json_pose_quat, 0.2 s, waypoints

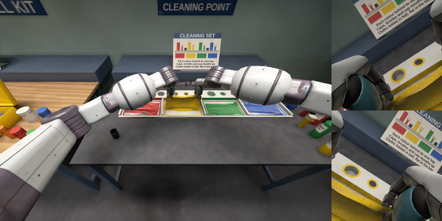R 838 -218 125, 7 0 -100, 100 -1 7, 0, tips 22 53 151, 30 71 154, 6 69 153. L 839 -33 124, 7 -1 -100, -100 0 -7, 0, tips 23 -51 151, 31 -69 154, 6 -68 153. Base. Head 0 46. Camera 201 0 634, 70 0 -72, 0 -100 0
{"right": {"position": [0.838, -0.218, 0.125], "rotation": [0.024, 0.710, 0.704, 0.023], "gripper": 0.000, "thumb": [0.022, 0.053, 0.151], "index": [0.030, 0.071, 0.154], "middle": [0.006, 0.069, 0.153]}, "left": {"position": [0.839, -0.033, 0.124], "rotation": [0.021, -0.706, 0.708, -0.026], "gripper": 0.000, "thumb": [0.023, -0.051, 0.151], "index": [0.031, -0.069, 0.154], "middle": [0.006, -0.068, 0.153]}, "base": [0.000, 0.000, 0.000], "head": [-0.001, 0.799]}

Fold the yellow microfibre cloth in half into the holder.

{"right": {"position": [0.818, -0.218, 0.118], "rotation": [0.036, 0.709, 0.703, 0.036], "gripper": 0.001, "thumb": [0.023, 0.065, 0.146], "index": [0.029, 0.058, 0.150], "middle": [0.006, 0.066, 0.151]}, "left": {"position": [0.818, -0.033, 0.117], "rotation": [0.030, -0.706, 0.707, -0.035], "thumb": [0.024, -0.065, 0.146], "index": [0.030, -0.057, 0.149], "middle": [0.007, -0.064, 0.151]}, "head": [0.001, 0.799]}
